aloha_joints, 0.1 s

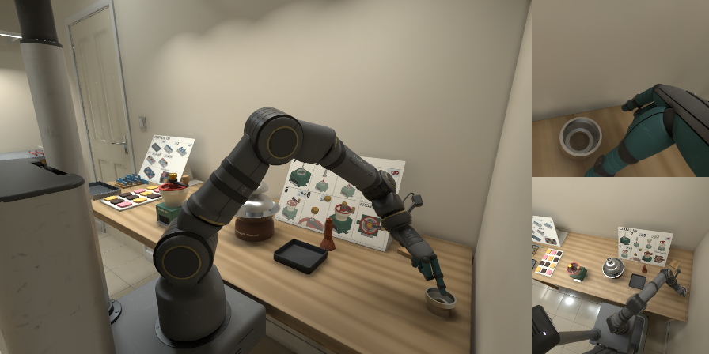R joints 49 31 20 93 -58 67 145, 395 -367 945, 22 -28 -93, -78 -63 0, 58, tips 12 -9 104, 13 87 105, 5 36 62. Torso joints 523. Base. Camera -211 -391 1301, 77 58 -26, 60 -80 -1
[0.851, 0.544, 0.351, 1.618, -1.017, 1.175, 2.531, 0.72, 0.012, -0.009, 0.104, 0.013, 0.087, 0.105, 0.005, 0.036, 0.062, 0.523, 0.000, 0.000, 0.000]

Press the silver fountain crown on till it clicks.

[0.851, 0.543, 0.352, 1.619, -1.016, 1.176, 2.532, 0.72, 0.012, -0.008, 0.104, 0.012, 0.087, 0.104, 0.005, 0.037, 0.061, 0.523, 0.000, 0.000, 0.000]
